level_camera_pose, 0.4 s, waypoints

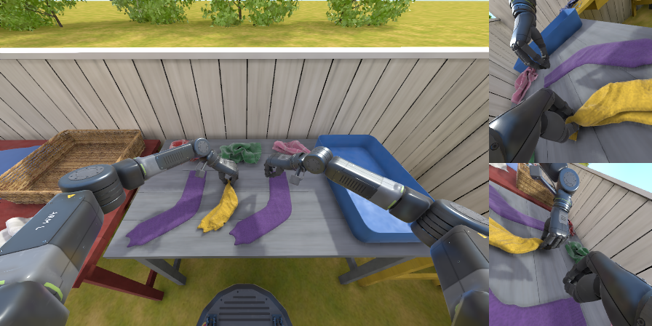R 103 519 443, -19 97 15, -76 -24 60, 0, tips 14 43 123, 22 51 126, 4 50 126, -13 51 122, -27 53 110. L -65 582 445, 0 100 0, -100 0 -3, 0, tips 16 -36 124, 21 -53 126, 3 -49 126, -13 -48 122, -28 -50 110. Base. Head 0 43. Camera 1386, 0 71 70, 100 0 0
R526630361481597515424476560000t500500500i500500500m500500500r500500500l500500500 L484646361500600500400500497000t500500500i500500500m500500500r500500500l500500500 B500500500 E500500

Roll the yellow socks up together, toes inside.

Rt501502500i499497499m500499500 L484646361500600500400500497056t499525500i500472499m502467499r500471500l500469499
